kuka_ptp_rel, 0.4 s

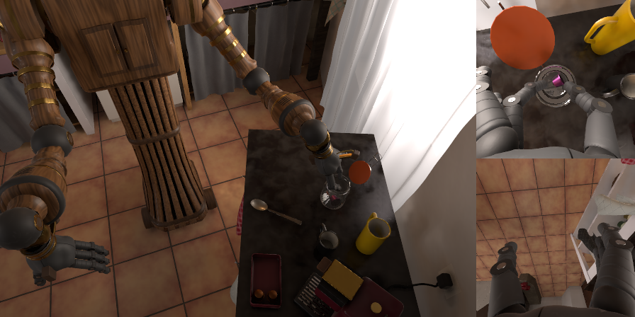R joints 53 0 62 0 -115 -90, 699 -237 1114, 0 0 -100, 0 100 0, 126, tips 0 -75 145, 23 74 147, 0 74 147, -23 74 147. L joints 24 29 80 5 -84 135, 627 551 1001, 29 41 -87, 79 -62 -2, 27, tips 0 23 145, 23 -98 133, 0 -21 147, -23 -97 134. Torso joints 907. Camera 1067 69 1870, -58 18 -79, 32 95 -2

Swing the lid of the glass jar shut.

R: PTP_REL {A1 -0.04, A2 -0.06, A3 0.13, A4 -0.07, A5 -0.08, A6 0.02}
L: PTP_REL {A1 0.25, A2 3.38, A3 4.30, A4 5.55, A5 -3.81, A6 -3.58}
L: GRIP(27.0)
L: SET_index({index_x 0.0, index_y -1.1, index_z -0.5})
L: SET_ring({ring_x 0.0, ring_y -2.8, ring_z -2.9})
